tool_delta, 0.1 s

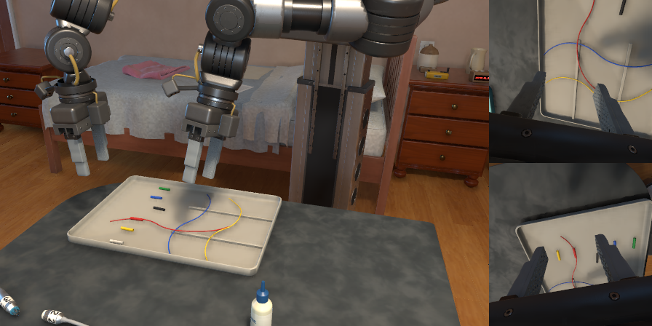R -277 347 734, 9 100 -2, 22 0 98, 60. L -70 338 676, -21 95 -23, 40 30 87, 60. Base. Camera 464, 1 42 91, 100 -2 0

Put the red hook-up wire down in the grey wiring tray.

done
